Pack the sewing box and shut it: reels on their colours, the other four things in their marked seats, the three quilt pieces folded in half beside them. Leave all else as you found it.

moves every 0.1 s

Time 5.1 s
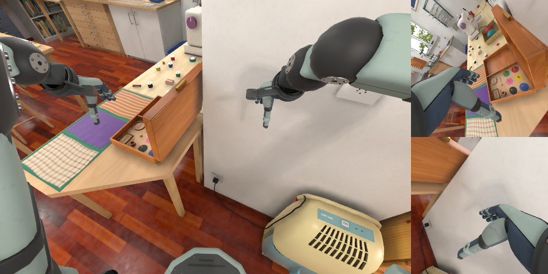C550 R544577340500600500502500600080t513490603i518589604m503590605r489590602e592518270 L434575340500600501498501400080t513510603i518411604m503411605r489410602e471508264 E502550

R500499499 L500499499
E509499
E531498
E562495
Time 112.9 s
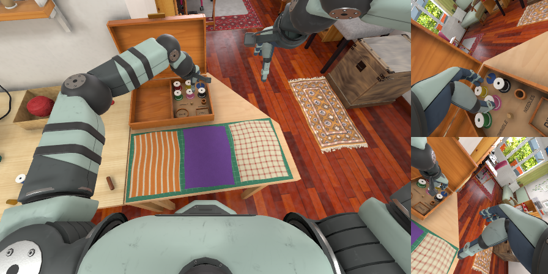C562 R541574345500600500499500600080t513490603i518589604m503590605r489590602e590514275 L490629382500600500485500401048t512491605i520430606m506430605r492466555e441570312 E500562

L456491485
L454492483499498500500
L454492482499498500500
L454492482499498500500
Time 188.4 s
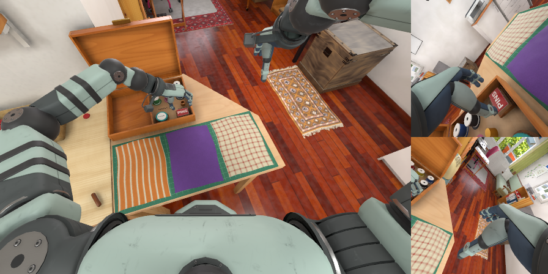C562 R541574345500600500499500600080t513490603i518589604m503590605r489590602e590514275 L480633359517598505406517469056t511501604i520430606m505435604r491464547e408580298 E500562

Lt501508499i495483498m499529467r500502505
Lt501508499i495488498m501520464r500501506
Li496495499m501508479r500501505
Li497497500m501502492r500501504
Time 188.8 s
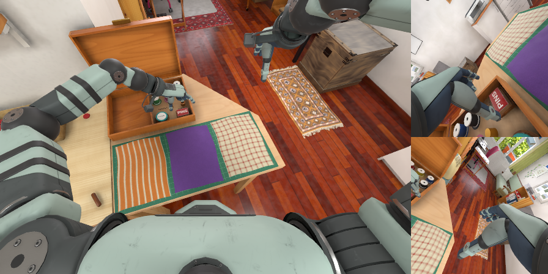C562 R541574345500600500499500600080t513490603i518589604m503590605r489590602e590514275 L481633359517598505406517469058t512509603i515414604m505463569r491465552e408580298 E500562

Li499497499m500500496
hold
hold
Lm500500499
hold
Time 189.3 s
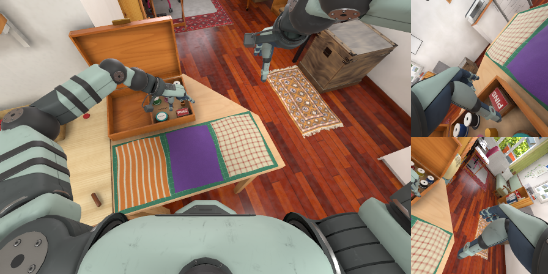C562 R541574345500600500499500600080t513490603i518589604m503590605r489590602e590514275 L481633359517598505406517469059t512511603i513414605m505463563r491467555e408580298 E500562

L498499498t500493501i499503500
L491498493498499501500t500490501i499506500
L484496487496497502500t500488501i500508500
L475494480493495503500t500489500i500507499
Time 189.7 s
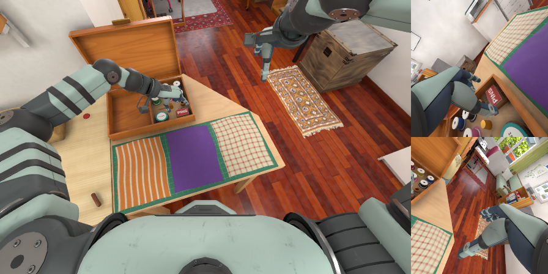C562 R541574345500600500499500600080t513490603i518589604m503590605r489590602e590514275 L476632355515599501407514466043t513499605i513423607m505463563r491466555e405579296 E500562

L469492476492495504500t500489500
L465492473491494504500t500489500i500505499e479494480
L464493471491494504500t500489500i500507500e479496479
L465496469491495504500t500491500i500510500
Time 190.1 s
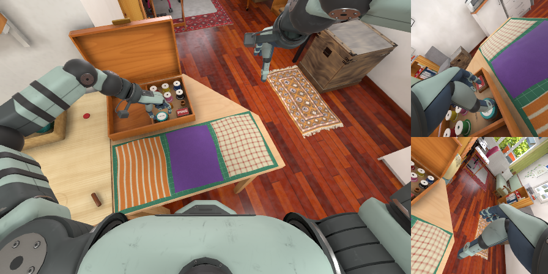C562 R541574345500600500499500600080t513490603i518589604m503590605r489590602e591514275 L460629343509599489410504457026t513486605i513431605m505463563r491466555e396576287 E500562

L467497468491495502500t500498500i500507500
L468499466491495498500t500498500i500505500
L469500464491494495500t500501500i500502500
L470502463491495494500t501494499i501507499m500500499r500500499
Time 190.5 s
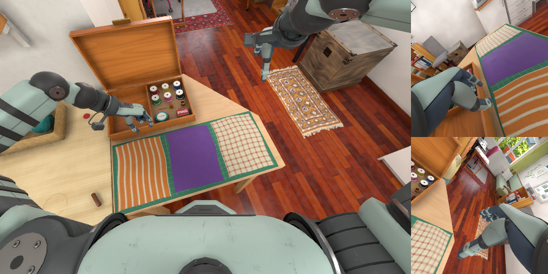C562 R541574345500600500499500600080t513490603i518589604m503590605r489590602e591514276 L447629327515596478414501449021t513484605i513437605m505464562r491466555e387575273 E500562

L471503463491495494500t500499500i500502500m501500500r500499500
L471503463492495495500t500498500i500503500m501500500
L471503463492495495500t499501500i499498500m500500501r500500501
L471503463492496495500i500499500
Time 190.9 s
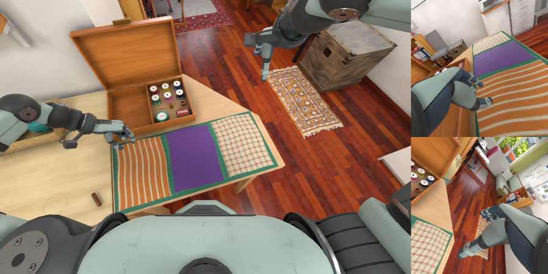C562 R541574345500600500499500600080t513490603i518589604m503590605r489590602e591514276 L434631311525591468418502442018t512482604i513440605m506464562r491466556e380573255 E500562

L471503463492496495500i500499500
L471503463492495495500
L471504463492495495500
L472504463492495494500
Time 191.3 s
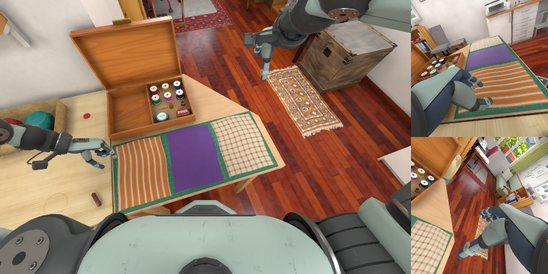C562 R541574345500600500499500600080t513490603i518589604m503590605r489590602e591514276 L422632295534585460423501437018t512482604i513439605m505464563r491466556e378571241 E500562

L473506463492495495500
L474510465493496496500
L477514467495498497500e500492488
L483518471
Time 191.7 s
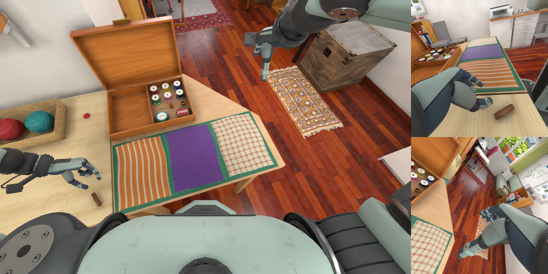C562 R541574345500600500499500600080t513490603i518589604m503590605r489590602e591514276 L411637280542579455426500433018t512482604i513439605m505464563r491466556e379568232 E500562

L488519477
L492516483
L495511488
L498505494
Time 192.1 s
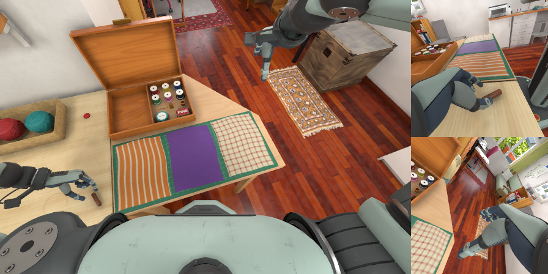C562 R541574345500600500499500600080t513490603i518589604m503590605r489590602e591514276 L408644274542579454426500433018t512482604i513439605m505464563r491466556e379567230 E500562

hold
hold
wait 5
L502500500
hold
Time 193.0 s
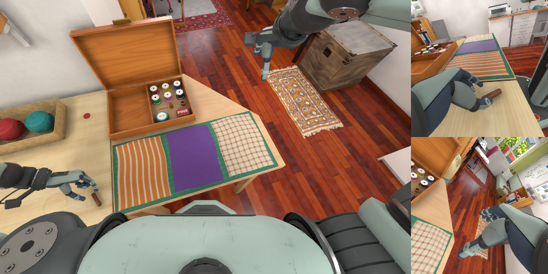C562 R541574345500600500499500600080t513490603i518589604m503590605r489590602e591514276 L408644274541579454426500433018t512482604i513439605m505464563r491466556e379567230 E500562

hold
L501501499
L501504499
L500507499
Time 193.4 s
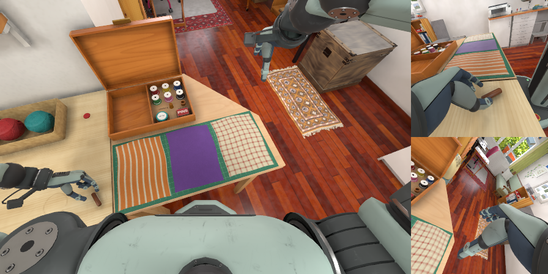C562 R541574345500600500499500600080t513490603i518589604m503590605r489590602e591514276 L408645274541579454426500433018t512482604i513439605m505464563r491466556e379567230 E500562

L500509499500499500500
L501509498
L501508498
L501506499
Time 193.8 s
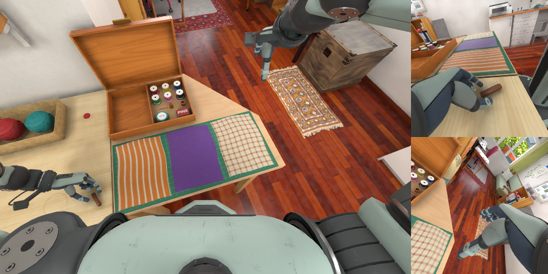C562 R541574345500600500499500600080t513490603i518589604m503590605r489590602e591514276 L408649274542579455426500432018t512482604i513439605m505464563r491466556e379568232 E500562

L501504499
L501502499
hold
Lt500499500
hold
Li500501500
Lt500496500i500504500
Li500504500
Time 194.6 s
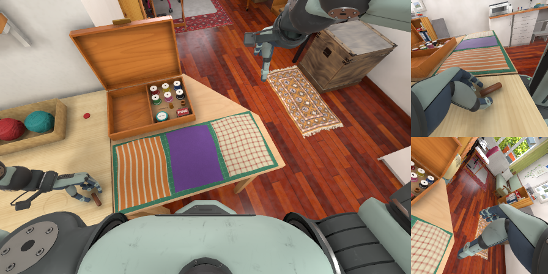C562 R541574345500600500499500600080t513490603i518589604m503590605r489590602e591514276 L408650274542579455426500432018t513482604i513440605m505464563r491466556e379569232 E500562

Lt500496500i500505500
Lt500496500i500505500
Li500505500
Lt499496500i500505500
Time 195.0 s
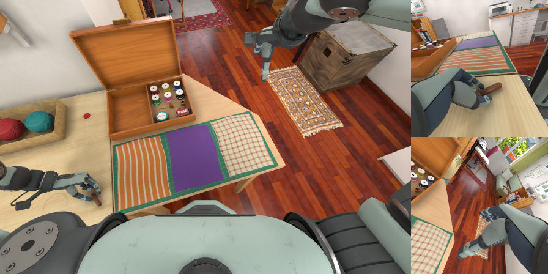C562 R541574345500600500499500600080t513490603i518589604m503590605r489590602e591514276 L408650274542579455426500432009t513477604i513446605m505464563r491466556e379569232 E500562

Li500505500
Lt499496500i500505500
Lt500496500i501505500
Lt500499500i501502500
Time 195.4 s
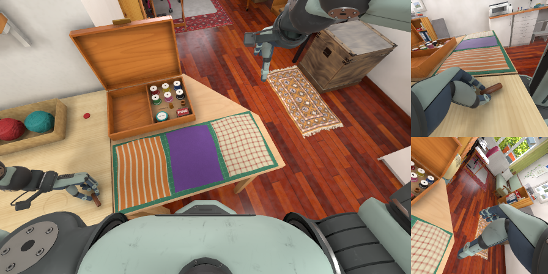C562 R541574345500600500499500600080t513490603i518589604m503590605r489590602e591514276 L408650274542579455426500432005t513475605i513451606m505464563r491466556e379569232 E500562

Lt500492498i501509497m500500498r500500498
Lt501485495i503515494m500500497
Lt501489497i502510496r500500497
Lt500492497i501507497m500500497
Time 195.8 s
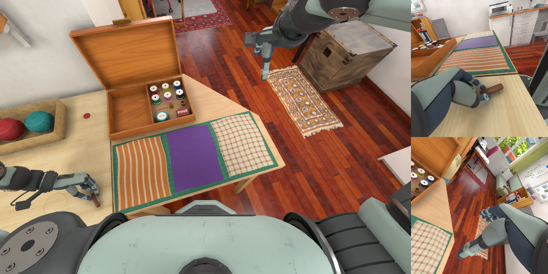C562 R541574345500600500499500600080t513490603i518589604m503590605r489590602e591514276 L408650274542579455426500432003t513474604i515452606m505463560r492466554e379569232 E500562

Lm500500497r500500498
Li500508497r500500498
Lt501492498m500500497r500500498
hold
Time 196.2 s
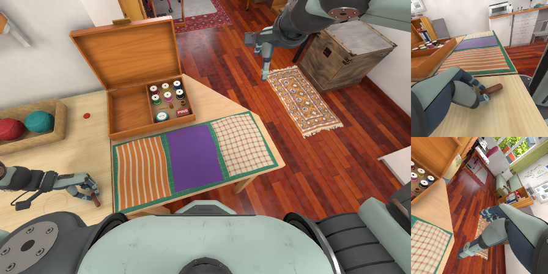C562 R541574345500600500499500600080t513490603i518589604m503590605r489590602e591514276 L408650274542579455426500432003t513474604i513452605m505463557r492466551e379569232 E500562

Lm500500497r500500498
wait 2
Lm500499498r500499498
hold
L500499499
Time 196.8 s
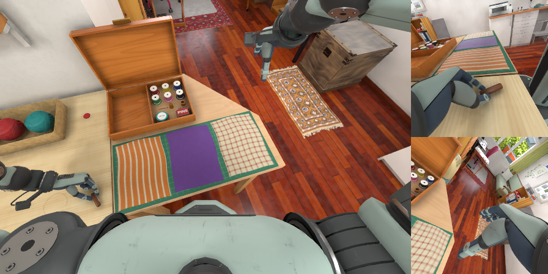C562 R541574345500600500499500600080t513490603i518589604m503590605r489590602e591514276 L408650274542579455426500432004t513474604i513452605m505462553r492465548e379569232 E500562

L500491499
L501480500r500499499
L502468501
L503460503501500501500
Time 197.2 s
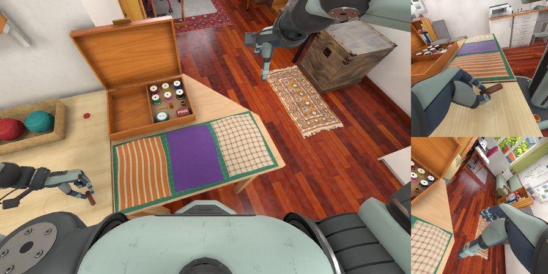C562 R541574345500600500499500600080t513490603i518589604m503590605r489590602e591514276 L408640274542579455427500432004t513474604i513452605m505462553r491464547e379567229 E500562

L507464510503501503500t502491497r500499500
L512473517507502505500t502488496i502510496
L517481524510503507500t502490497i502509497
L520486529511504508500t501492498i501508497
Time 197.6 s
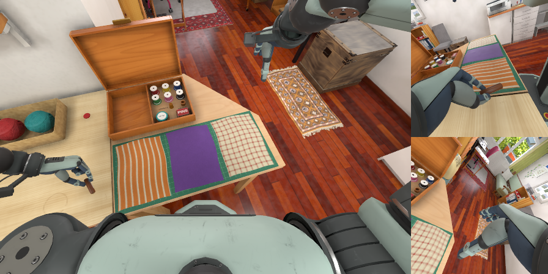C562 R541574345500600500499500600080t513490603i518589604m503590605r489590602e591514276 L413630283533587463424501435004t513473604i514452605m505462553r491464547e380566225 E500562

L521488532512504509500
L522488533513504509500
L523488532513504509500
L523488532512504509500
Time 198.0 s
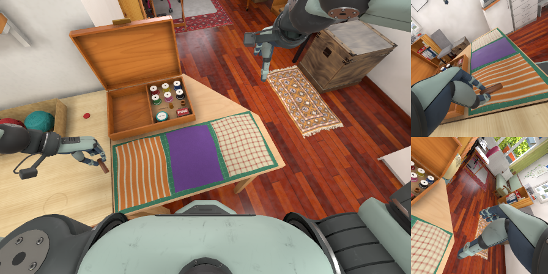C562 R541574345500600500499500600080t513490603i518589604m503590605r489590602e591514276 L422625298518596478420501440004t513474604i513452605m505462553r491463547e379568231 E500562

L523489532512504509500
L524491533513504509500
L525492533513504509500
L526493532513504509500
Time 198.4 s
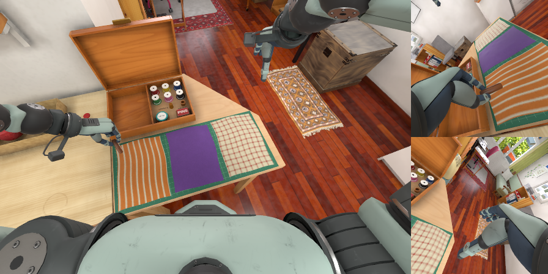C562 R541574345500600500499500600080t513490603i518589604m503590605r489590602e591514276 L431622313504600495416500445004t513474604i513452605m505462553r491463547e378570244 E500562

L526494529513504507500
L524496526514503506500
L523497524515503506500
L524498524515504506500t501490497
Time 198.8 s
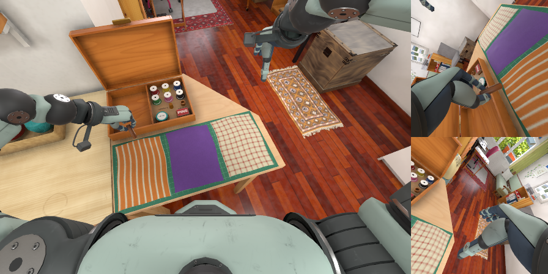C562 R541574345500600500499500600080t513490603i518589604m503590605r489590602e590514276 L441620326494598516413503450004t513474604i513452605m505462553r491463547e380571255 E500562

L525499524514504505500t501491498i501507498
Re500500501 L526500525514504505500e509508527
L526501525515504506500t501492498e510509527
L526502525515503506500i501508497e512510527
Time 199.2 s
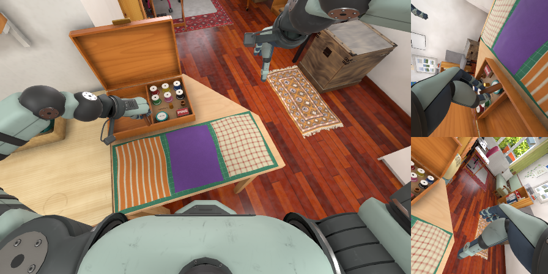C562 R541574345500600500499500600080t513490603i518589604m503590605r489590602e590514276 L451621338487592537410505456004t513473604i513451605m505462553r491463547e383573266 E500562

L527502525515503505500t501491497i502510496
L527502525514504505500
L527502525514504506500t502489496i502511496
L527502525515504506500t501492498i501507498
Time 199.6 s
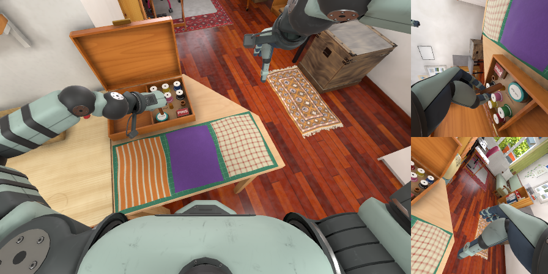C562 R541575345500600500499500600080t513490603i518589604m503590605r489590602e591514276 L463622351482581556408506462004t514473604i514452605m505462553r491463547e389578277 E500562

L527503525515504506500t501490497i501509497
L526502525515503505500t501488497i501512496
L523503522514503505500t501486496i502514495
L520505519513504505500t502484495i503515494
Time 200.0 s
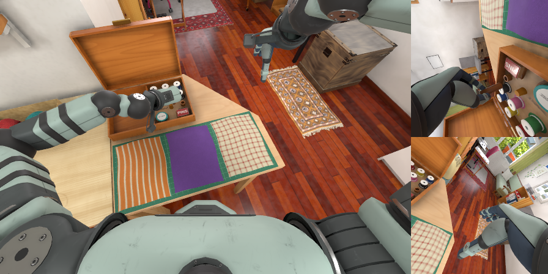C562 R541575345500600500499500600080t513490603i518589604m503590605r489590602e590514276 L473623362479566572405505468003t513473604i513452605m505462553r491463547e397584286 E500562

L518511518509503503500t502482493i503517492e515519511
L517517518t502484494i503516493
L513518515t502486495i500514494
L509515510t503493498i496508497
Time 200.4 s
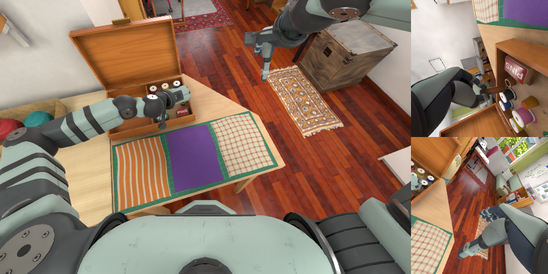C562 R541574345500600500499500600080t513490603i518589604m503590605r489590602e590514275 L479629369479562576405505470003t512473604i516453605m505462553r491463547e403590291 E500562

L504509504t504493498i497507497
Lt504492498
L500499499i501507498
hold
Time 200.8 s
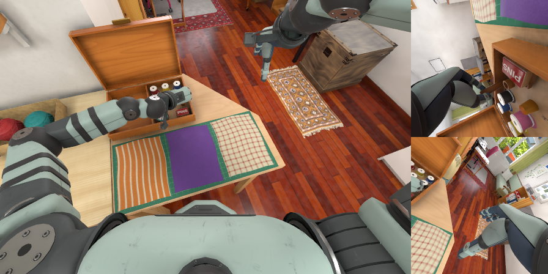C562 R541574345500600500499500600080t513490603i518589604m503590605r489590602e590514275 L479631370479562576405505470004t515473604i513452605m505462553r491463547e404591292 E500562

hold
L500500499501500501500
L500501499t499492498i501508497
L500502498502500502500
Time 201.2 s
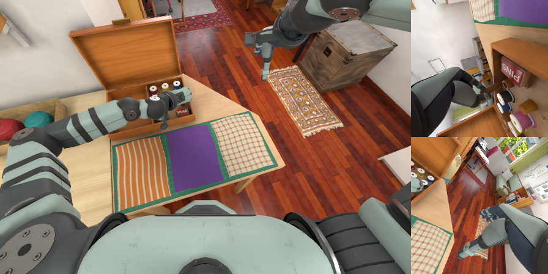C562 R541574345500600500499500600080t513490603i518589604m503590605r489590602e590514275 L479632370479560577405504470004t515473604i513452605m505462553r491463547e404591292 E500562

L499502498502500502500
L499502499501500502500
L499501499501500502500
L500500499
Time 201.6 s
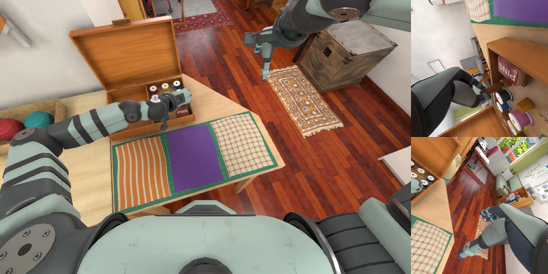C562 R541574345500600500499500600080t513490603i518589604m503590605r489590602e590514275 L479632370477558578404502470004t514474604i513452605m505462553r491463547e404591291 E500562

hold
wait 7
L499499499
hold
L499500500
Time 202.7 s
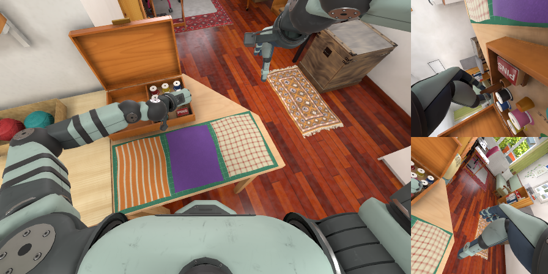C562 R541574345500600500499500600080t513490603i518589604m503590605r489590602e590514275 L479632370477558578404502471004t514474604i513452605m505462553r491463547e404591291 E500562

L500502500
L500503499
L500502499
L500502499
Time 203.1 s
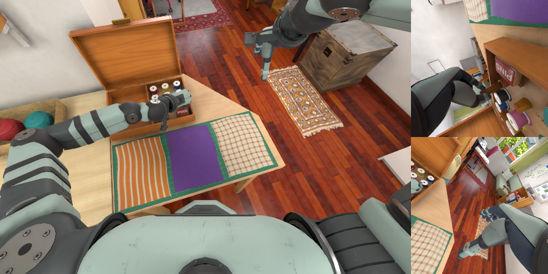C562 R541574345500600500499500600080t513490603i518589604m503590605r489590602e590514275 L478634370477558578404502471004t514474604i513452605m505462553r491463547e404592291 E500562

L500502499
hold
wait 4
L501500499
L501501499
